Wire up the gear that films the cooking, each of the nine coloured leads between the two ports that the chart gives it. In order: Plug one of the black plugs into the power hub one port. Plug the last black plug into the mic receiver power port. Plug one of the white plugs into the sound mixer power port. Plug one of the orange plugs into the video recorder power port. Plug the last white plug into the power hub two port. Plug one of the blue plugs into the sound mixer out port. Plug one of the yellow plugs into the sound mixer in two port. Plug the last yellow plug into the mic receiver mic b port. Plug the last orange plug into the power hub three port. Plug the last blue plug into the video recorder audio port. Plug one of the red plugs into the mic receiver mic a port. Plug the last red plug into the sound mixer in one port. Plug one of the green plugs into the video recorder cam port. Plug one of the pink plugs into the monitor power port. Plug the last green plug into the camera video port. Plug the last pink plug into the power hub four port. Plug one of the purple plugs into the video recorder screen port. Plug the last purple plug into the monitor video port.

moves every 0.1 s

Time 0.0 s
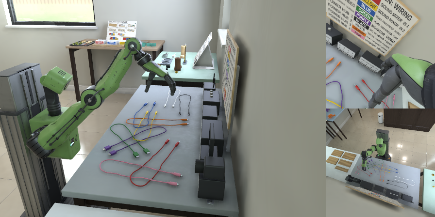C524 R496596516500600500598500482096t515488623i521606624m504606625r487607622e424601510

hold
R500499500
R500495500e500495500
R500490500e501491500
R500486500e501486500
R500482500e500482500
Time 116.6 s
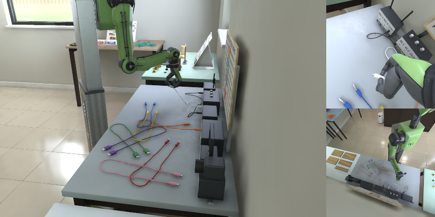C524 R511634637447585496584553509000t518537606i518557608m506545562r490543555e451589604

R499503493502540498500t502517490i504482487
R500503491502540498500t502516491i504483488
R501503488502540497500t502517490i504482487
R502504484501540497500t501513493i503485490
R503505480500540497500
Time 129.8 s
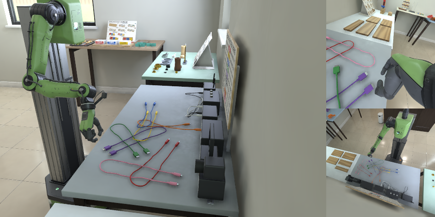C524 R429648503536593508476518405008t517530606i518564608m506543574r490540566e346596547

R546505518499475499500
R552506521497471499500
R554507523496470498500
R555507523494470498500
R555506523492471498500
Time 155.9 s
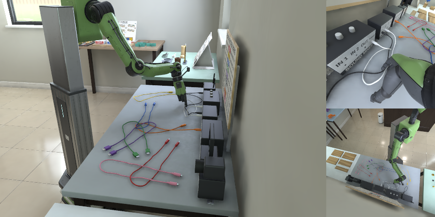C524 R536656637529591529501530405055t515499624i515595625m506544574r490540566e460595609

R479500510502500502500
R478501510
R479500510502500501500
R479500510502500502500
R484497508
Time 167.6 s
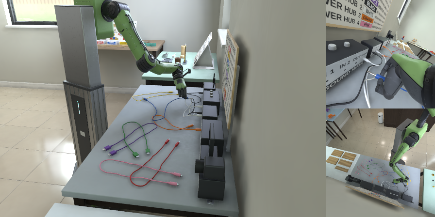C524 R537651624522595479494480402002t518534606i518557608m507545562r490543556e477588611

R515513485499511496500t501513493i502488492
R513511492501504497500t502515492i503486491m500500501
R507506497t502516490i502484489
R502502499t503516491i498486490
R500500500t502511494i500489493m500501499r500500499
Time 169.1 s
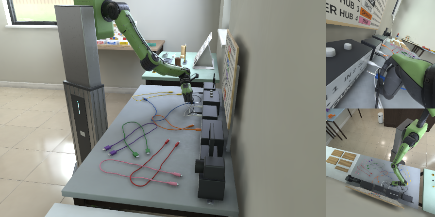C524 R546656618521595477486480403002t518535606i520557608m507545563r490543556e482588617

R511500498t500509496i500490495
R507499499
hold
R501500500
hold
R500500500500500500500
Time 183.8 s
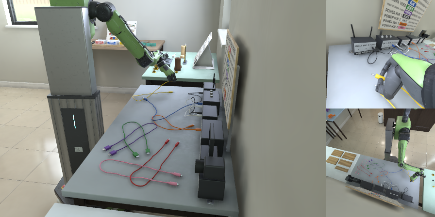C524 R519644695527595517552500414001t518535606i519556607m507545562r490544555e473588639

B502500497
B509500486
B518500471
R500501500 B527499456
B535498444
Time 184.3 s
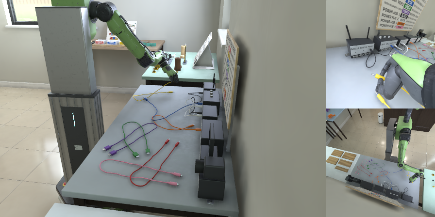C524 R525644690529595515545500411001t518535605i519556607m507545562r490544556e475588638

R501501500 B542498435
B546497429
B547497425
B546497426
R500500499 B543497432
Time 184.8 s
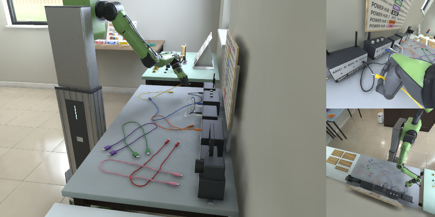C524 R544644673532595507521500402001t518535606i519556607m507545563r490544556e482588635

B538498439
B532498449
B524499463
R499499500 B514499478
hold
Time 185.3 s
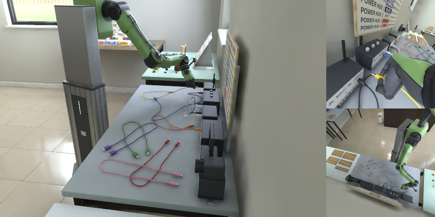C524 R553645660532595502504500400001t518535606i519556607m507545563r490544556e486588633

R499499500
hold
hold
hold
B500500500
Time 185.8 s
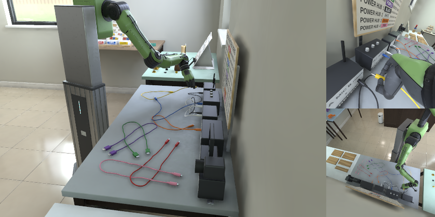C524 R553645660532595502504500400001t518535606i519556607m507545563r490544556e486588633

hold
R499499498
R497499492498502500500
R495498485495504501500
R493497476493506501500
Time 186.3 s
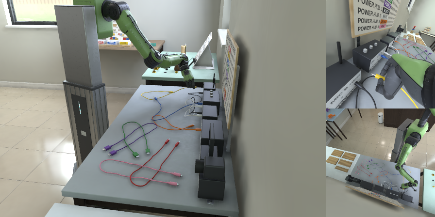C524 R552644657532595498502497400001t518535606i519556607m507545563r490544556e486588631

R491496469490508501500
R489496459488509501500
R491499454487510501500
R497506453488510501500
R502513460492509501500
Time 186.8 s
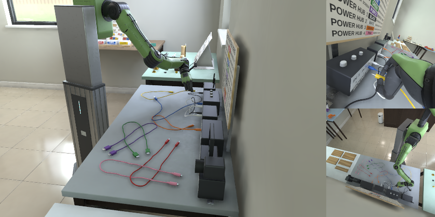C524 R548644635528593475486478403001t518535606i519556607m507545563r490544556e486586625

R507522476499503500500t502507497i502492495
R509527491504499499500t502510496i502490493
R505525498505497499500t503512495i503489492
R502518500504498500500t502514493i503487491
Ri503486491
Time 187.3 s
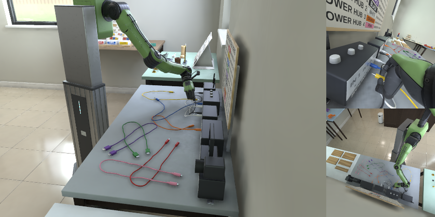C524 R551656629528593477485481403000t519536605i519556607m507545563r490544556e486587627

R501503501t501510496i502490494
Rt501506498i501493496
hold
hold
hold
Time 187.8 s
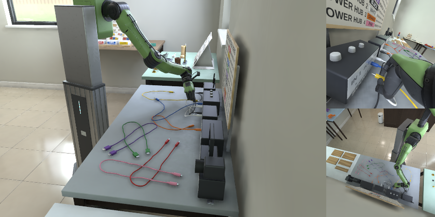C524 R551656629528594478485481403001t518535606i519556607m507545563r490544556e486587628

hold
R504500499500499500500
R508500498500498501500
R510499499500498502500t500509495i502491496
R507500499500499502500
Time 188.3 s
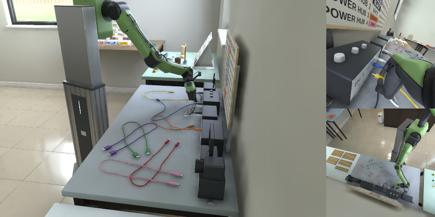C524 R554656628527594479487481403001t518535606i519556607m507545563r490544556e487586629

R504500500
hold
hold
hold
R500500499500500499500
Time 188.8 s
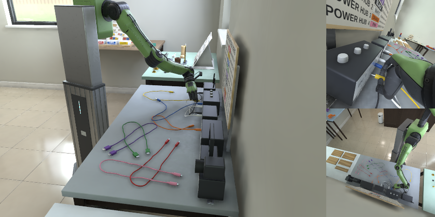C524 R555656628526594479488481402000t517535606i520556608m507545563r490544556e488586629

R501499499501500497500
R502499499501500496500
R502499499501500497500
R503500499501501498500
R503500500
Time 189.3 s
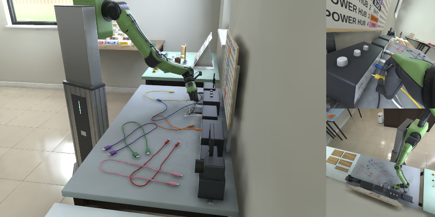C524 R556656628530593480486483402000t517535606i520556608m507545563r490544556e487586628

R503500500
R503500500
R504500500t502512495i501489494
R505499500t502514493i501487492
Rt503515492i502486491
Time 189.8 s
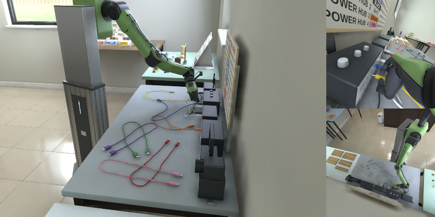C524 R556656628530593480486484402000t516536606i520556608m507545563r490544556e488585629

Rt504517490i502484489
R504500501t505519489i503482488
Rt505520488i504482487
hold
hold
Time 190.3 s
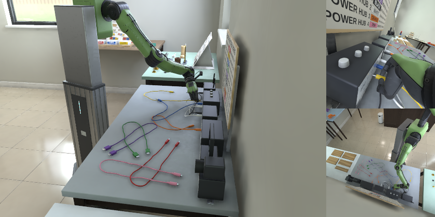C524 R557656628530593480486484402000t515536606i519556608m507545563r490544556e488585629

R501500500499499503500
R499500501498499505500
R497500501498499504500
R496500501t504518489i504483488
Rt503514493i503486492m500500499r500500499
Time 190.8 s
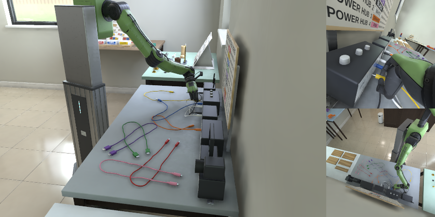C524 R556656628526594479488481402000t516536606i519556608m507545563r490544556e488585629

R498500500t502509496i502490495
Ri502491495
hold
Ri501490494m500500501r500500501
hold
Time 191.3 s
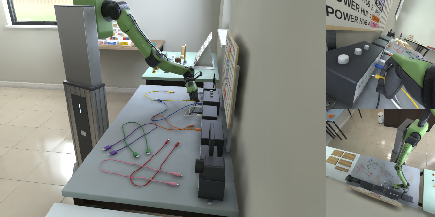C524 R555656628526594479488481402000t517536606i519556608m507545562r490544555e488586629

R500500500
R500501499500501498500
R501501499501501497500
R501502499501501496500
R502501499501501497500
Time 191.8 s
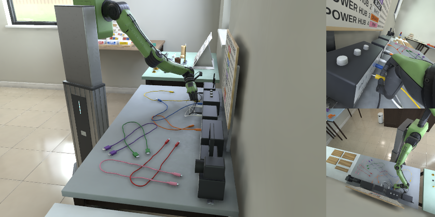C524 R556657628529593480486483402000t517536606i519556608m507545563r490544556e487586629

R503500499
R504500500
R503500500
R503500500500500500500
R503500500
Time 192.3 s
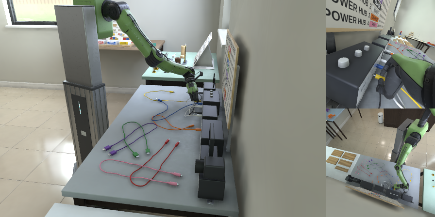C524 R557657627530593480485484402000t516536606i519556608m507545563r490544556e488585629

R503500500t502511494i502489494
Rt503513493i503488492
Rt503515492i503486491
Rt503517491i503484490
Rt504518489i504483488
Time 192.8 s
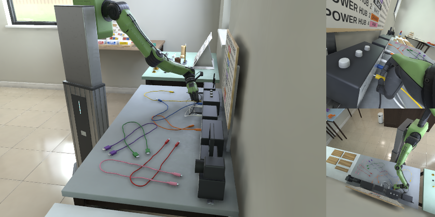C524 R557657627530593480485484402000t516536606i519556608m507545563r490544556e488585630

R503500500500500500500t504520488i504481487
R505499502500499501500
R506499502500499502500
R507499501500499502500
R507500501500499502500
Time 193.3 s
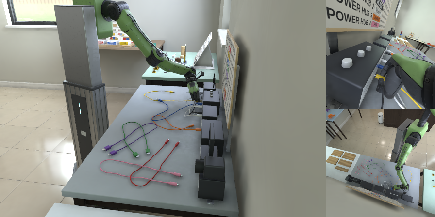C524 R558657628528594480487484402000t516537606i519556608m507545563r490544556e489585631

R508500501501499502500
R508500501501499502500
hold
hold
hold
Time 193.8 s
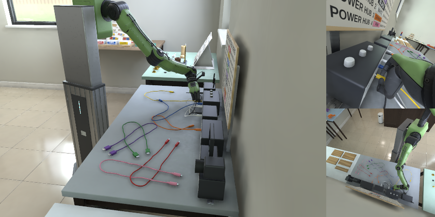C524 R559657628526595481487483402000t516537606i518556608m507545563r490544556e490585632

R509499501
R511499501
R512499501
R512500501501499500500
R510500501501499500500
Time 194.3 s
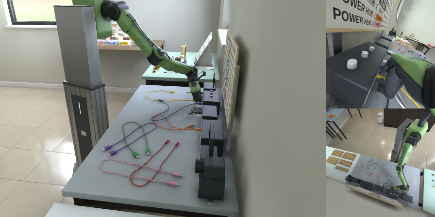C524 R560657628526595481487484402000t515537606i518557608m507545563r490544556e491584634

hold
hold
R504500501500499500500
R500500502t503515492i503484491
R500500502500499501500t501505497i501494497
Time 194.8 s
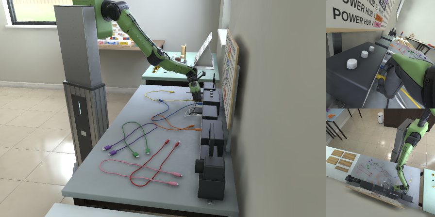C524 R560656628526595481488484402000t516537606i519557609m507545563r490544556e491584633

R501499503500500502500t499499500i500501500
R499494504499501503500t499498500i499502499
R496488507497502503500t499496501i500502499
R493481515498502500500t500495501i500503499
R490478524500502497500t501496500i499505499m500499505r500498504
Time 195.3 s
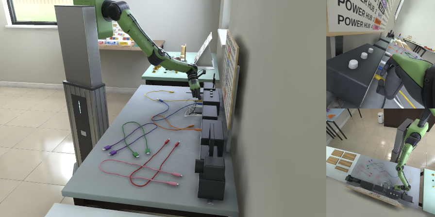C524 R559652631523595478486481403005t515533606i518560608m507545563r490544556e491584633

R490481535504501494500m500498507r500497506
R492486542508500492500t502499500i500502500m500498507r500497507
R495490541509500491500t501499500m500500506r500499506
R496494535509500492500m500500505
R498496527508500494500r500500503
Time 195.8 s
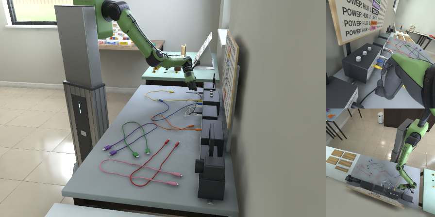C524 R555645650536593490484495401008t517530606i518564608m507544572r490540564e488587634

R498497519506499496500
R499499511
hold
hold
hold
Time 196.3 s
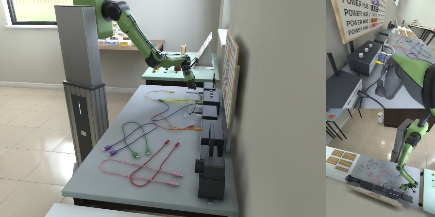C524 R555644656539592495484501401008t517530606i518564608m507543574r490540566e487587635

hold
B499500501
B491500506
B477500516
B461499527
R498497497 B449498534
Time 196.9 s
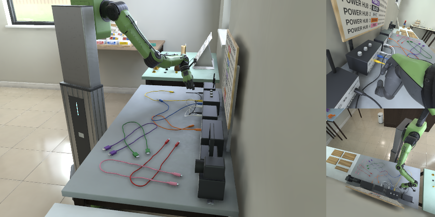C524 R551645656539592496489501401008t517530606i518564608m507543574r490540566e484587632

B444498537
B445498535
B453499531
R501502502 B467499522
B484500512
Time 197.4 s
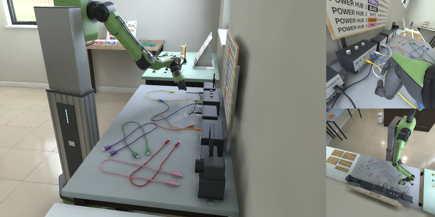C524 R538644651540592501500501400008t517530606i518564608m507543574r490540566e474587620

B496500510
R501501503 B501500521
B501500540
B500500556
R499499500 B500500565
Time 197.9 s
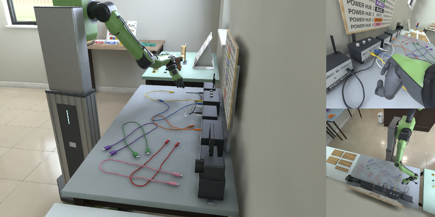C524 R534644668539592505511501401008t517530606i518564608m507543574r490540566e474587630

R499499501 B500500568
R500500502500500500500 B500500565
R500500501 B500500556
B500500542
B500500525
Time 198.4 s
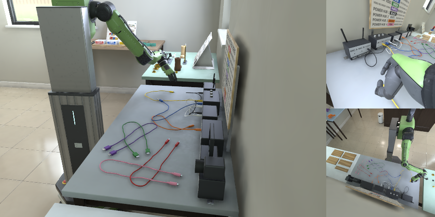C524 R522644701537592513532501405008t517530606i518564608m507543574r490540566e471587651

R500500498
R501501498
hold
hold
hold
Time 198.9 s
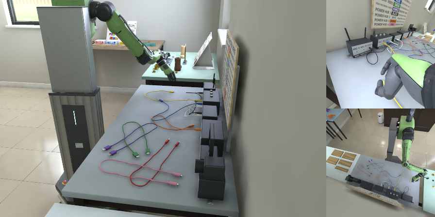C524 R521644702537592514533501406008t517530606i518564608m507543574r490540566e471587652

R495507496500505500500t500498501i499502500
R490515491499511501500
R485524487498516501500
R482528485498519501500t500499500
R484526486497517500500
